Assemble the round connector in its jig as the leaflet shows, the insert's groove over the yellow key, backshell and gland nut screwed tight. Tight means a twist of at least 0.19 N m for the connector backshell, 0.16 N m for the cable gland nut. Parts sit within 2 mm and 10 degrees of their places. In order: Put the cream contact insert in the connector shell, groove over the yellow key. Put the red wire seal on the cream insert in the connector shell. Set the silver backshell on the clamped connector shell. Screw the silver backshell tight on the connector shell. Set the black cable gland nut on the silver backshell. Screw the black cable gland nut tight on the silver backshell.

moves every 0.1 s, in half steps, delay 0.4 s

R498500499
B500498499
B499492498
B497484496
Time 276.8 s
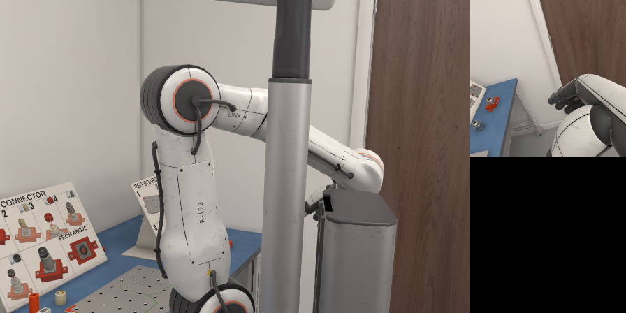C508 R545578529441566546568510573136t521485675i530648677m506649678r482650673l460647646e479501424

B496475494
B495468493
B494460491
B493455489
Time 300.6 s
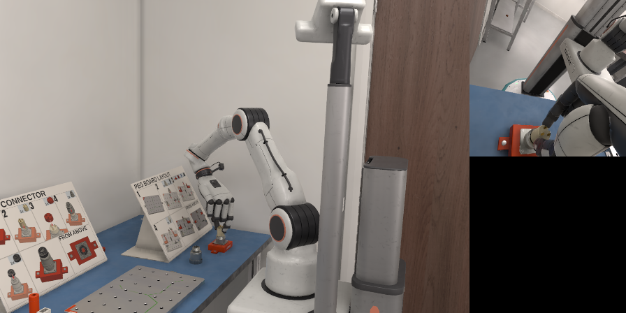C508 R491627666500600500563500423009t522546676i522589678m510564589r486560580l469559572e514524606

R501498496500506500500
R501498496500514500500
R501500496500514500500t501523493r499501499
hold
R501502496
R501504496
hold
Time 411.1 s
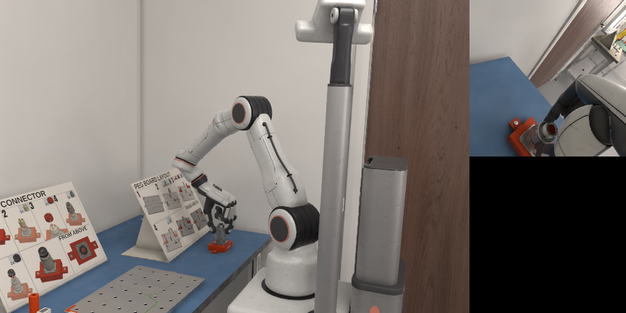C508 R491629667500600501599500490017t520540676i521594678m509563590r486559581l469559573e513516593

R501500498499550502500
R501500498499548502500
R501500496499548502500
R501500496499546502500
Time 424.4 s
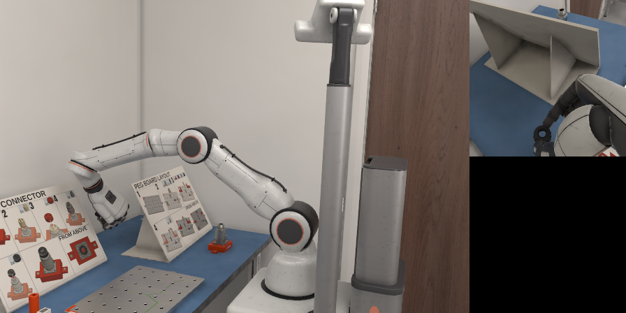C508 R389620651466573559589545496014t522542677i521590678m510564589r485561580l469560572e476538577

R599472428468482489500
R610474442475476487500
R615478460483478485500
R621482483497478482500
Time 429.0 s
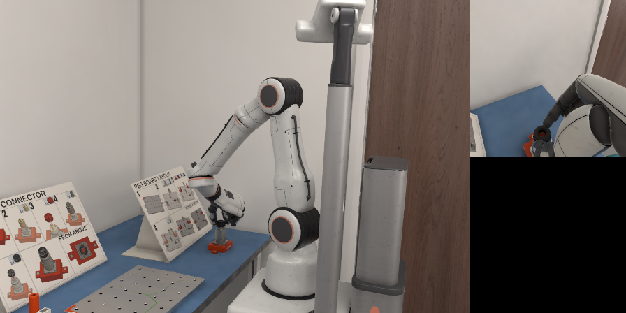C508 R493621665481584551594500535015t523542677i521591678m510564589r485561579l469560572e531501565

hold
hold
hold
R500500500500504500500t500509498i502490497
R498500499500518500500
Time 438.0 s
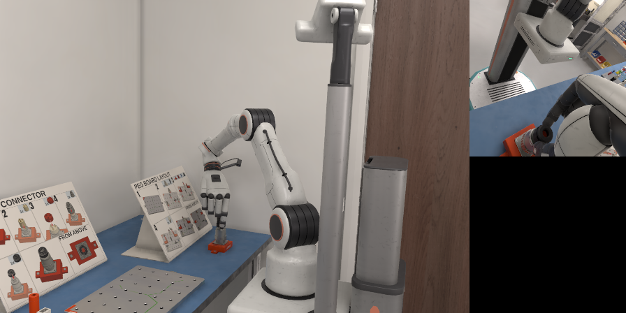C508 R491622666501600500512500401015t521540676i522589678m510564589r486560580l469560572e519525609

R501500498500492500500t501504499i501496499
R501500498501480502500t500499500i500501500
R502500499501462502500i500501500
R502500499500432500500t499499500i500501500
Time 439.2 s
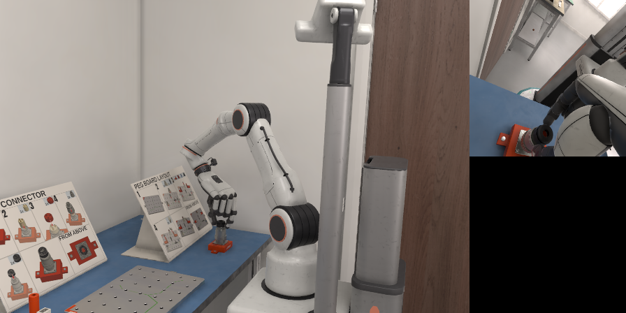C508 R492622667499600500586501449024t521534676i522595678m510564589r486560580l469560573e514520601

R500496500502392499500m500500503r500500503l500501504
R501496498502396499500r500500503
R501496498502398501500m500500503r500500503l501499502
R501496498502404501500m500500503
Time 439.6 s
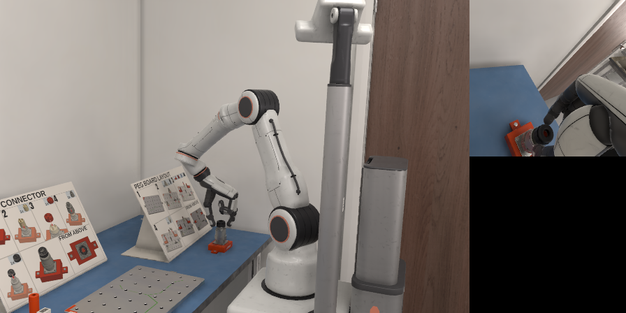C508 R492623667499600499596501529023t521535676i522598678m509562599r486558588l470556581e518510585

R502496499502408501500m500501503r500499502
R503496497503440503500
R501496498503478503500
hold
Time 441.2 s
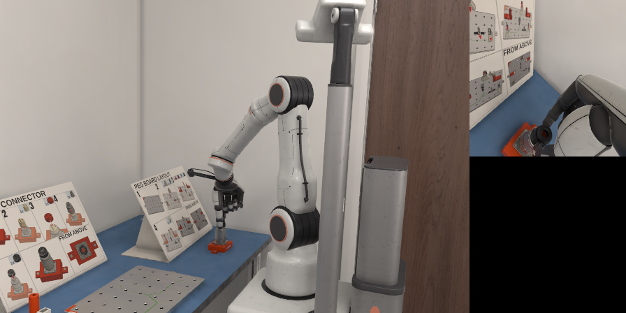C508 R492622667500600500519500598017t521538676i522591678m509562606r486557594l470555585e538500562

R500498500498594499500m500500496r500501496
R500500500498594499500t503521494i503480494m500500496r499501496l500501497
R501500498498596499500m500500496r499501496l500500497
R501500498498596499500m500500496r499501496l500501497
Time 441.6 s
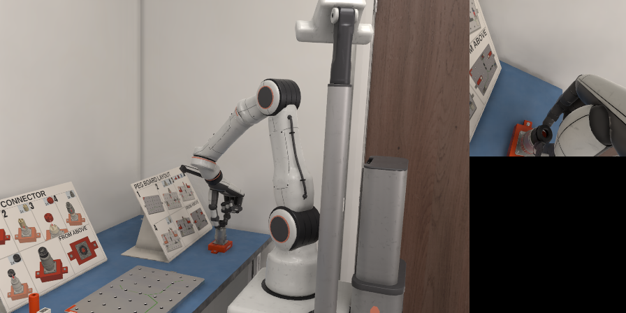C508 R492622667499600501569500573015t521540676i522590678m509562599r486557588l470557579e531502570

R501500498498596501500m500500496r500501497l500501497
R500500500498598501500
R500500500498596501500m499502498r500502498l500501498
R502500499497596503500
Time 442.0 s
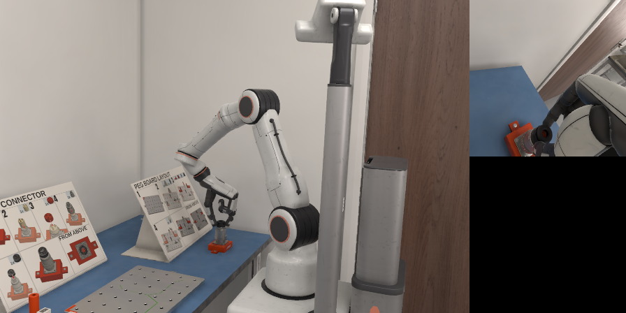C508 R492622666500600501600500500014t521540676i522590678m510562593r486558582l470558575e516512588

R502502499499596504500
R501502498499594504500
R501500498499594504500
R502502499499590504500
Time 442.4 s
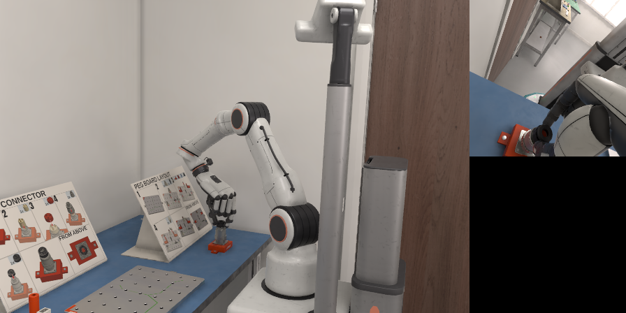C508 R491622666501600501579500439015t522541676i521590678m509563590r486559580l469559572e513519599

R502500499499560504500
R502500499501522504500
hold
hold
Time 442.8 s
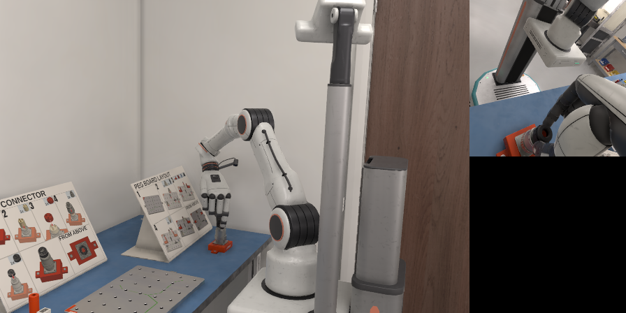C508 R491622666501600500519500402015t522540676i522590678m509564589r486560580l469559572e518524609

R503500497501496502500t501513497i502488497r500501500
R503500497499492502500t500502500i500498500r500501500
R503502497500480500500t500499500i500501500r500499500
R502502499500464500500t500499500i500502500r500499500
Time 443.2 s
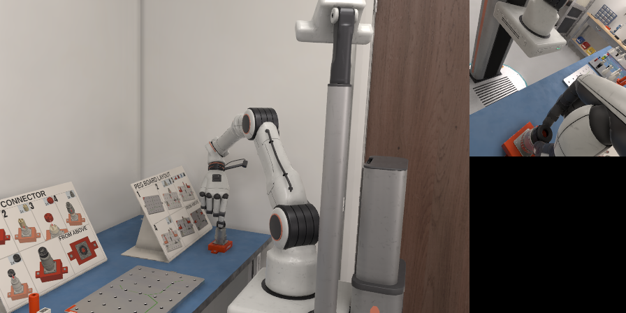C508 R491622667500600500501500400015t522540676i522590678m509564589r486560580l469559572e522524610

R501500498502434501500t500499500i500502500
R501498498502406499500t500498500i500503500
R501496498501394498500t500497500i500503500
R502496499501394496500
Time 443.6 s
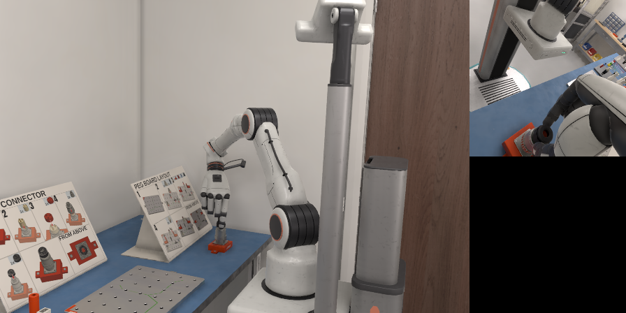C508 R491622666499600500512500401018t522538677i522591678m509564590r486560580l469559572e521524609

R502496501501390496500t500499500i500503500m500497505r500499506l501498505
R500496500501392496500t500501500m500499505l500498504
R500496500503394497500m500499510r500498510l501498508
R500494500502392499500m500500508l500499504
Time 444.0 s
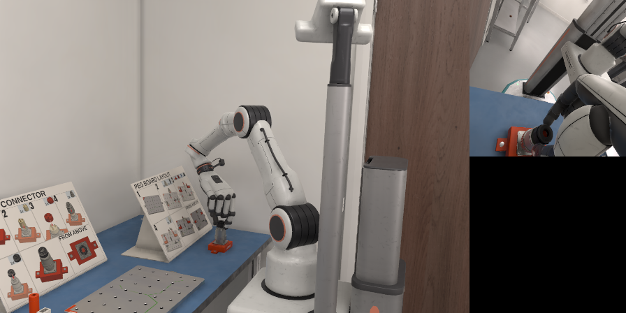C508 R491623666498600500574501432023t522535677i522595678m509564590r486560580l469559572e515522604

R500494500502390499500m500501506r499499506
R500496500502394499500m500500503l500500502
R501496498502396499500m500500503r500500502
R501496498502400501500m500500503l501500502
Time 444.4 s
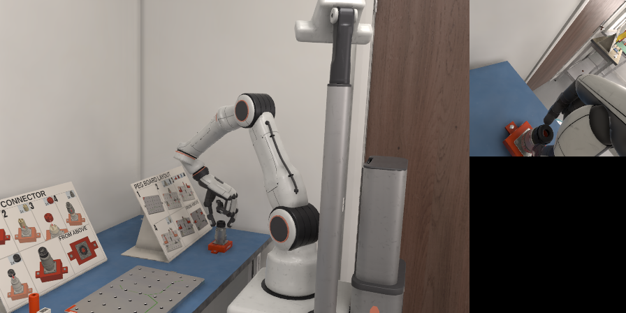C508 R492623667499600499600501508023t522536677i522598678m509562598r486557589l469556579e516513590

R501496498501404502500m500500503r500500501l501500502
R501496498503408503500
R501496498504442501500l500499502
R501496498504478501500
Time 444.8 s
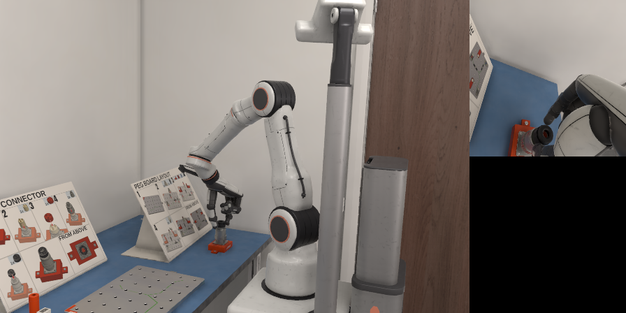C508 R492623667500600499563501578023t522536677i522598678m509562603r486557593l469556582e528503573

R500496500
R502498501501500502500
hold
hold
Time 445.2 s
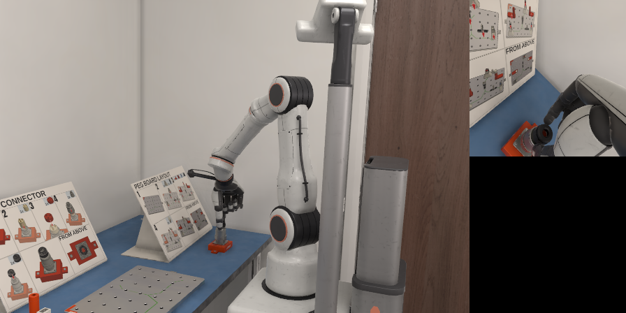C508 R492622667501600500513500599022t522536677i522598678m509561605r486557594l469556584e538500563

R499498498t500502500i500498500
Rt500505500i500495500
R499498498498502499500i500495500
R500498500498504499500t499500500i500494500
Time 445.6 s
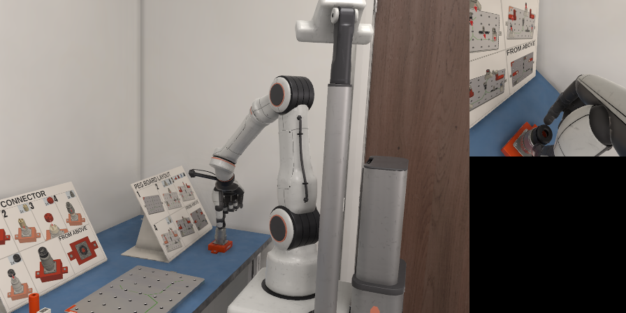C508 R492622667499600500513500599022t522536677i522598678m509561605r486557594l469555584e539500562

R500500500500514500500i500494500
R500500500500526500500t500505499i500495499r500500499l501500500
R501500498500552500500t501514497i501488496m500500496r500501496l501501497
R501500498500576500500t502521494i502481493m500499495r500500496l501501496
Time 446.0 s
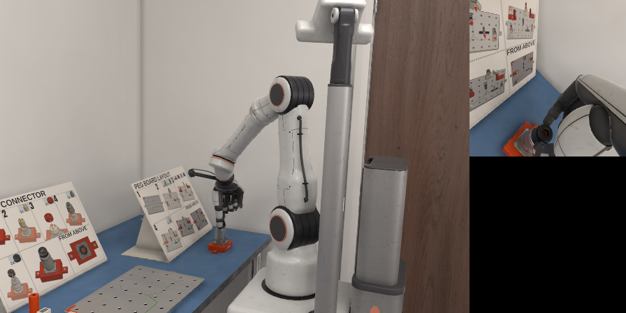C508 R492622667500600500514500599017t522539677i522594678m509561605r486557594l469555584e539500562

R501500498501588498500t503521494i503481493m500500495r500500496
R501498498499592498500t503521495i503480494m500500495r500500496l501501497
R501498498498592499500m500500495r500500496l501501497
R501500498498594499500t503521494m500500496r500501496l501501497
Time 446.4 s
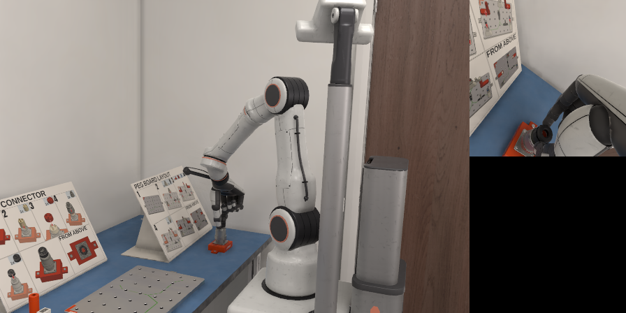C508 R492622667499600500543501590014t520540676i522590678m509562603r486557591l470556582e536501565

R501500498498596499500m500500496r500501496l500501497
R501500498498594499500m500500496r500501496l500501497
R501500498498594499500m500500496r500501496l500501497
R501500496498596501500m500501497l500501497
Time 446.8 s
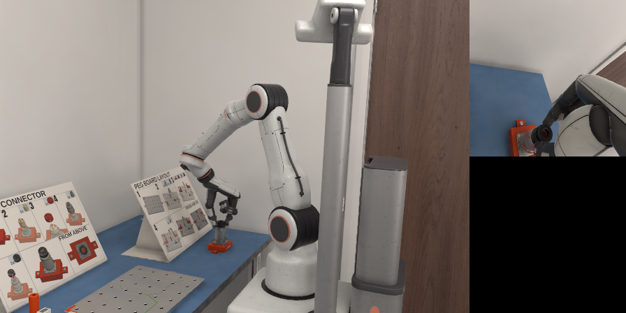C508 R492622667499600501595500531014t521541676i522590678m509562596r486557586l470557577e520508581

R501502496497594503500m500501497r499502498
R501502496497596503500
R501502496498596501500m500502499r499502498
R501502496499594502500
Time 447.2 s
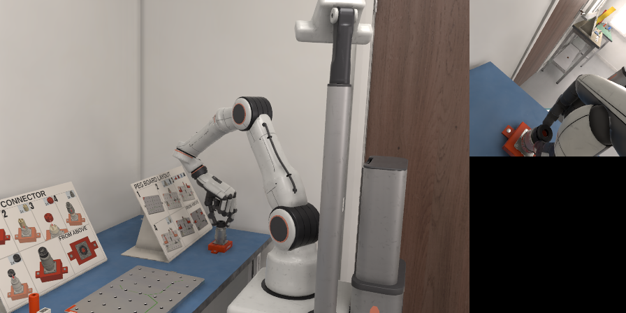C508 R491622667500600501592500460014t521541676i522590678m510562591r486558581l469559573e513517597

R501502496499592504500
R501502496499586504500
R499500496499554504500
hold
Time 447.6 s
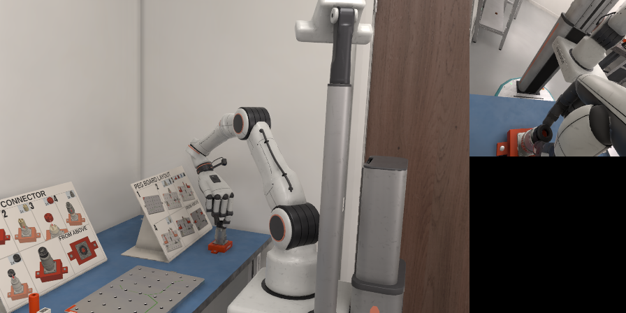C508 R491622666502600501541500409015t521541676i522590678m510564589r485560580l469559572e516524607

hold
hold
R501498498500500500500
hold
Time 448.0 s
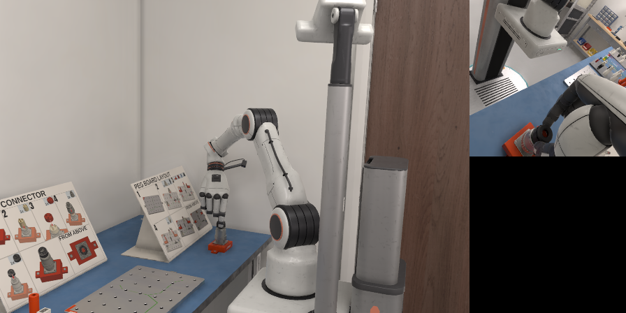C508 R491622667501600500501500400015t521540676i522589678m510564589r485560579l469559572e521524610

hold
hold
hold
hold
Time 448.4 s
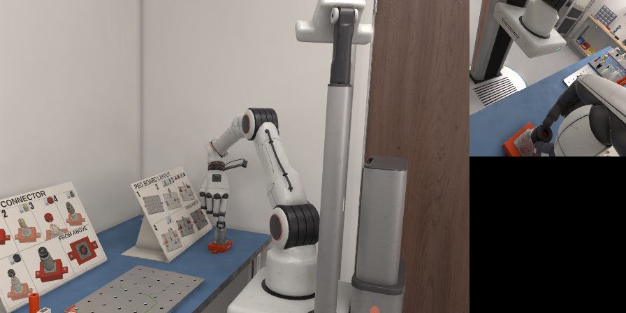C508 R491622667501600499501499400015t521540676i522589678m510564589r485560579l469559572e521524610

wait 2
R501500496500498500500t501516496i502487496
R499502496501492502500t500505499i500496499
R499502496501480502500t500499500i500501500
R501500496500462500500t500499500i500501500
R501500496500432500500t499499500i500502500
R501500498501406498500t499498500i500502500
R501498498501394498500t499497500i500504500
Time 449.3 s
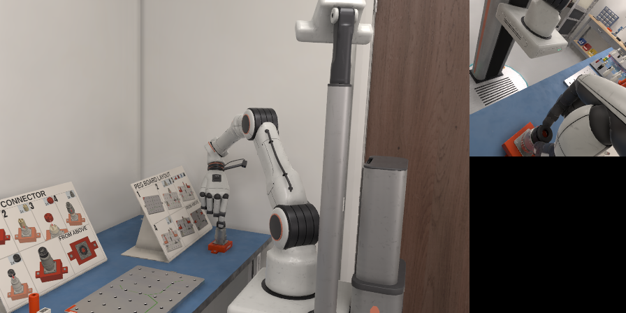C508 R491622667500600500506500400017t522539677i522590678m510564589r485560579l469559572e521524609

R502498499501390496500m500499501r500499501l500499501
R502496499501392496500t500499500i500503500m500497505r500500505l501498505
R500496500501392496500m499497511r500498505l500498504
R500496500501392496500i500501500m499498511r500498510l501498507
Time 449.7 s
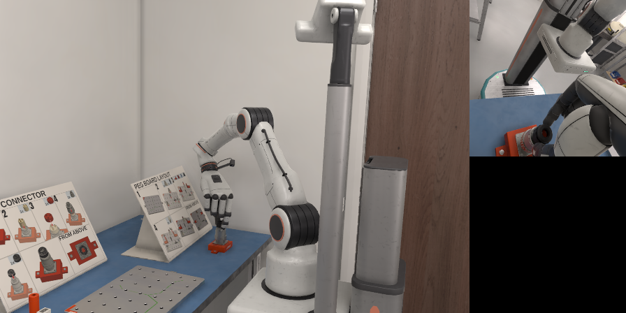C508 R491623666498600500558501419021t521537677i522593678m510564589r485560579l469559572e515522604

R500496500501390496500m500500503r500498507l500499505
R500496500502392499500m500500503r500499506l500500504
R500496500502392499500m500500503r500500503l501500502
R501496498502396501500r500500503l501500502
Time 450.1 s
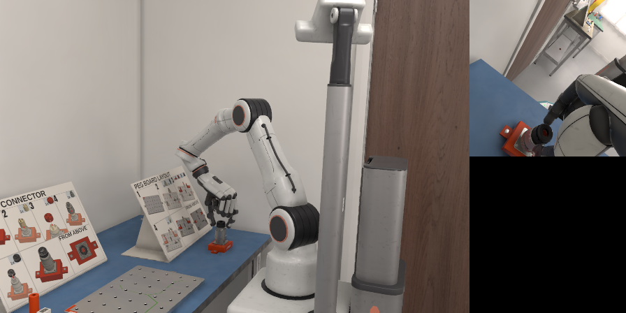C508 R491623667499600499597501477023t521535677i522597678m509561595r486559584l469557576e514515594

R501496498502400501500m500501503l501500502
R501496498504404501500l500500502
R501496498504410501500m500501502l501499501
R501496496502438501500l501499501
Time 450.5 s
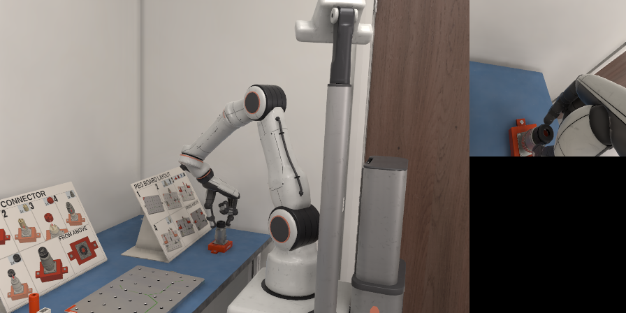C508 R492623667500600499582501557023t521535677i522597678m509560602r486557592l469556582e524505577

R502496499
hold
R500500500501500502500
hold
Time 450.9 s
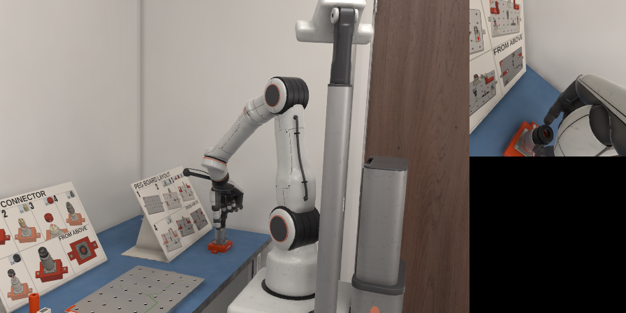C508 R491623667501600499522501597023t521535677i522597678m509561604r486557594l469556584e537500564

R501498498
Rt501502500i500499500
Rt501505500i500495500
R502498501500502500500t500505500
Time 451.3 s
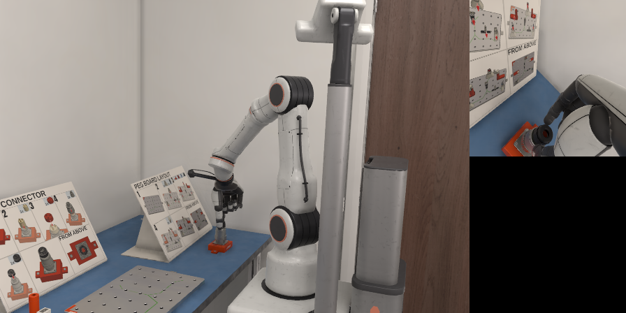C508 R491622667500600500513500599023t521535677i522597678m509561605r486557594l470555585e538500562

Rt500505500i500495500
R500500500500502500500t500499500i500495500
R500500500500510500500t500499500i500495500
R500500500500522500500t500507498i500495498r500500499
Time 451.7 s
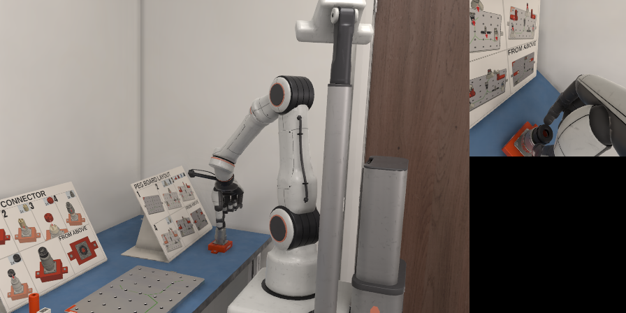C508 R491622667500600500513500599020t521537677i522596678m509561605r486557594l470555585e539500562

R501500498500548500500t501516496i501488496m500500496r500500496l500501497
R501500498500572500500t502524494i502482494l501500496
R501500498501586498500i503481494m500500495r500500496l501501496
R501498498499594498500i503480494m500500495r500500496l501501496
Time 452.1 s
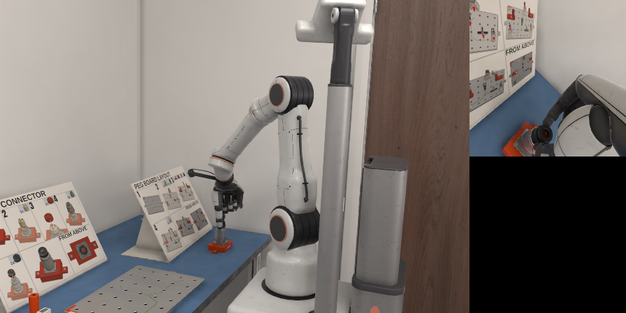C508 R492622667500600500519500598017t521538677i522591679m509562605r486557594l470555585e537500563

R502500499498594499500r500500496
R502500499498594499500m500500496r500501496l500501497
R502500499498594499500m500500496r500501496l500501497
R502500499498594499500
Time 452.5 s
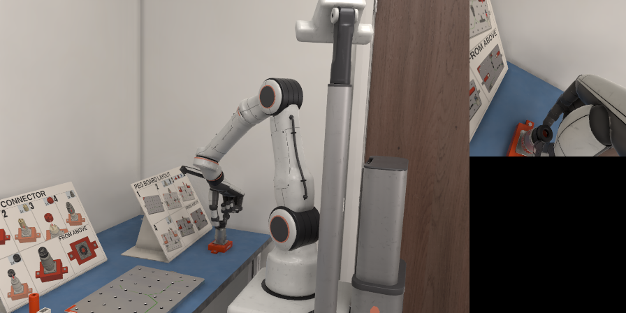C508 R492622667499600501569500573014t521541676i522591678m509562600r486557589l470556580e527504574

R501500496498596501500m500500496r500501496l500501497
R501500496498596501500
R501500496498596501500m500501497r499501497l500501498
R501502496498596501500
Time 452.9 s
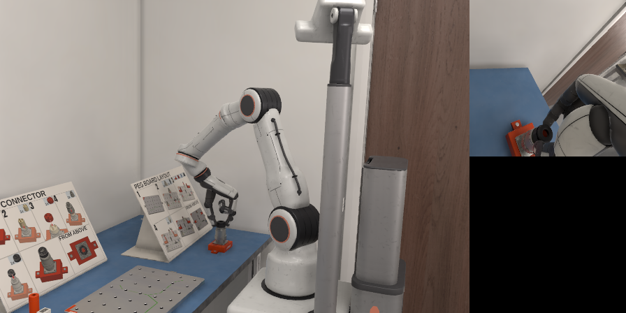C508 R492622667500600501598500518014t522541677i521590678m510562595r486558585l470558576e518509585

R501502496499596504500m499502498r499502498l500501499
R501502496499594504500
R501502496499594504500
R499502496499588504500
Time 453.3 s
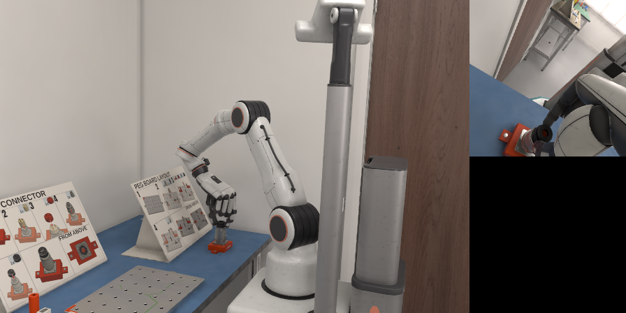C508 R491622667501600501585500447014t522541677i521590678m510562591r486558581l469559573e513519599

R499500496499560504500
hold
hold
R501498498500500500500
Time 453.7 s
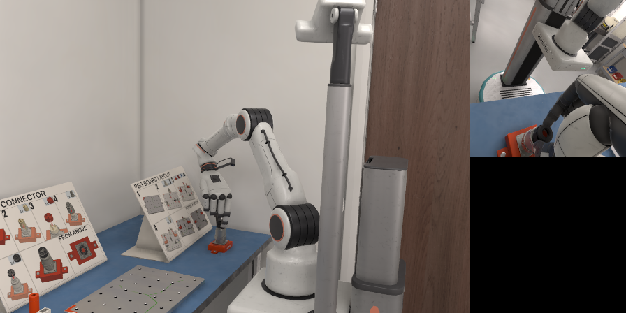C508 R491622667501600501527500404015t522541677i522590678m509564589r485560579l469560572e518524609

hold
hold
hold
R501498498500500500500
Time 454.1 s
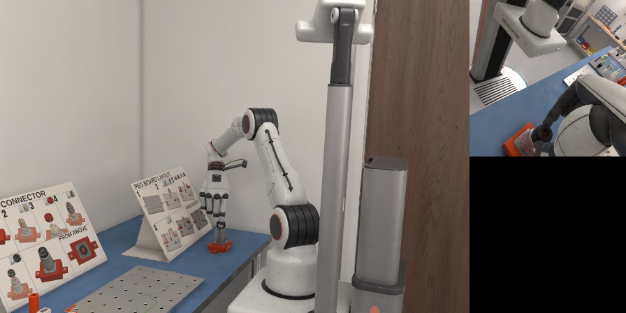C508 R491622667501600500501500400015t522541677i522590678m509564589r485560579l469560572e521524610

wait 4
R501500496501496502500t500512497i502489497
R500502494501492504500t500501500i500499500
R499502496501480502500t500499500i500501500
R501502496500462500500t500499500i500502500
